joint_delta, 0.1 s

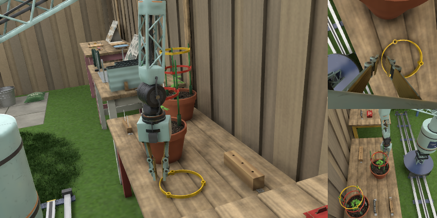R joints 80 62 125 1 -7 125, 127 -576 51, 0 0 -100, -44 -90 0, 26. Torso joints 149. Base. Camera -845 -318 699, 90 -28 -35, -32 -94 -8

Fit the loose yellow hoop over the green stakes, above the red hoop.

R500520493498485502500 B500500500
